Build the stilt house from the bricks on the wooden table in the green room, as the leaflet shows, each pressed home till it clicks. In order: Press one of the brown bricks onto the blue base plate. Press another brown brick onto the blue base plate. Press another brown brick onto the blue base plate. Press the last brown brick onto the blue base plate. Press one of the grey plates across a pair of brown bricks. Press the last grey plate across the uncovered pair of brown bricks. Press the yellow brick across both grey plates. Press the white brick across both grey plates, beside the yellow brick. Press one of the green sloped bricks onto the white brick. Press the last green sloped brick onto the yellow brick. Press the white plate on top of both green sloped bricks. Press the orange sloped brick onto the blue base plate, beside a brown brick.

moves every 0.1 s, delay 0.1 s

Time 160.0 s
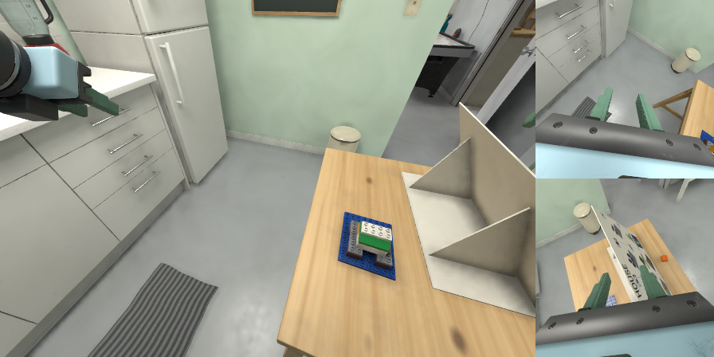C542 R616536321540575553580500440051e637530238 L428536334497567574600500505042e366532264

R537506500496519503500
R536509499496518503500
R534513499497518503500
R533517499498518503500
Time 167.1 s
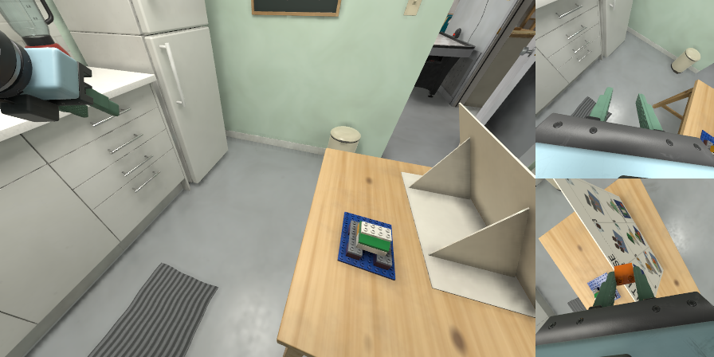C542 R613538318517595526582500443030e633524244 L428536334497567574600500505042e366531264

R460500497500482500500
R460500497500482501500
R464500497500485501500e495495506
R470500498500487500500
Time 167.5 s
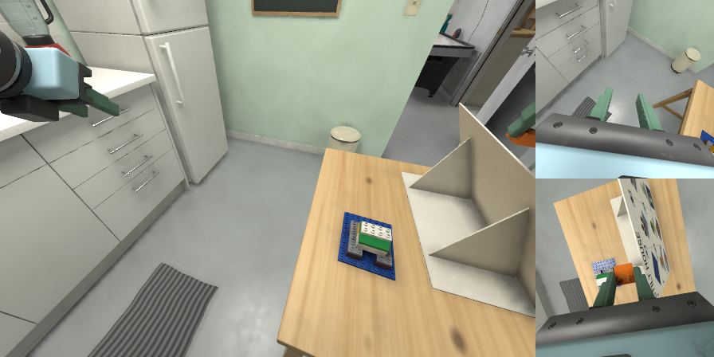C542 R597538317511595529594500465030e631524247 L428536334497567574600500505042e366531264

R483500499500492500500
R494500500
hold
hold
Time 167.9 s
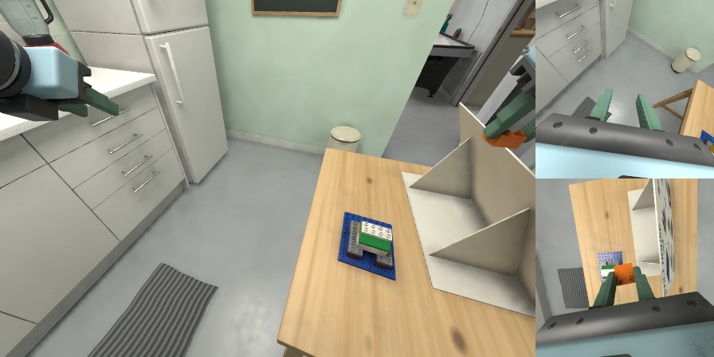C542 R589538316507595530597500477030e630522248 L428536334497567574600500505042e366531264

hold
B500502499
B499505498
B498509496
B498513494
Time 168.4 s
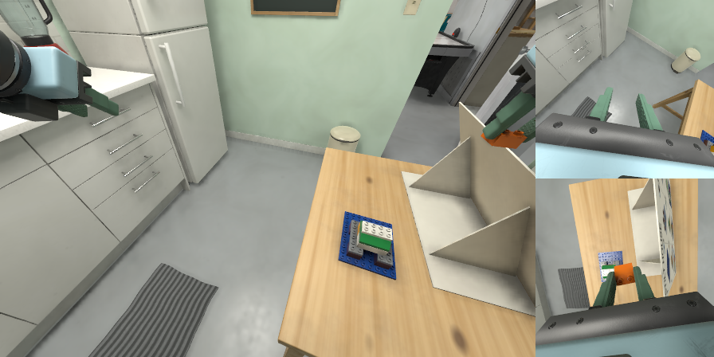C542 R589538316507595530597500477030e630522249 L428536334496567574600500505042e366531264

B498517493
B497521492
B497524490
B497526488
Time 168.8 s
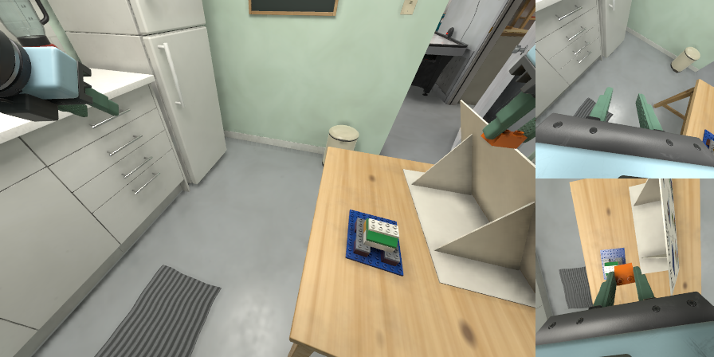C542 R589538316507595530597500477030e630522248 L428536334496567574600500505042e366531264

B496529488
B495531487
B495533486
B495535485
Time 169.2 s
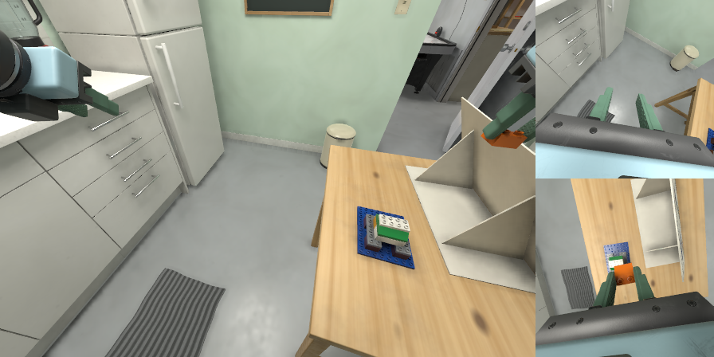C542 R589538316507595530597500477030e630522248 L428536334496567574600500505042e366531264

B495537484
B496538484
B495538484
R500500500 B495538484
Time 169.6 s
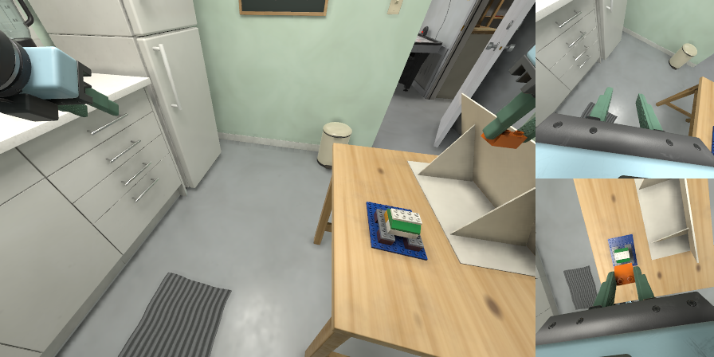C542 R589538316507595530597500477030e630522248 L428536334497567574600500505042e366531264

B495538484
B495537484
B495537485
B495535485
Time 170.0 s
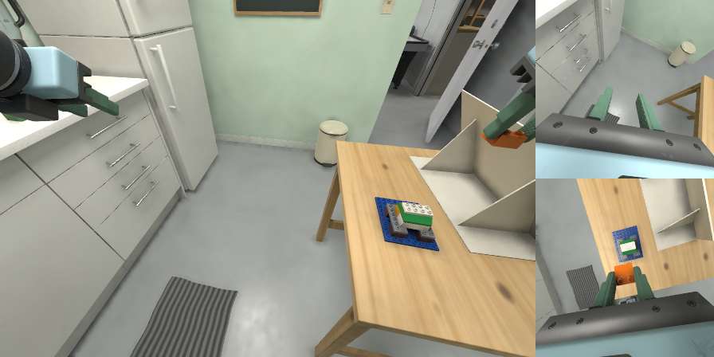C542 R589538316507595530597500477030e630522248 L428536334497567574600500505042e366531264

B496533486
B496531487
B496528488
B496526489
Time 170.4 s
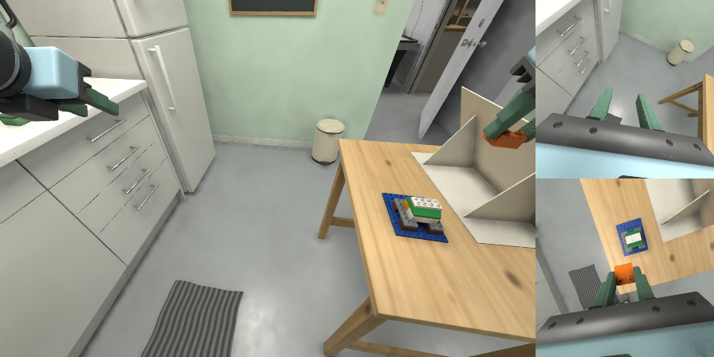C542 R589538316507595530597500477030e630522248 L428536334497567574600500505042e366531264

B497523490
B497520492
B498516493
B498512494
